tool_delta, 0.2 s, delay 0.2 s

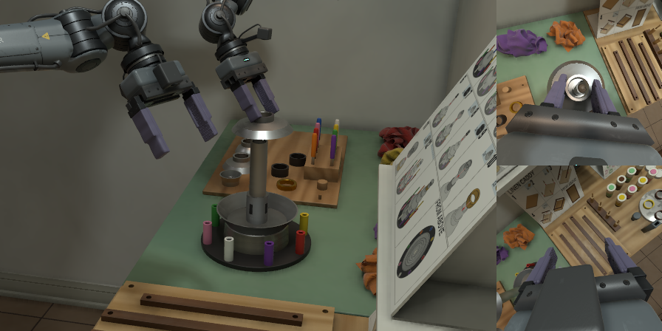R -90 363 950, 49 76 -42, -65 0 -76, 94. L 40 423 1277, 48 78 -41, -65 -1 -76, 47. Camera 1561, 1 39 92, 100 -2 0

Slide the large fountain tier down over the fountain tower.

R499500500500500500500 L497516524500500500490
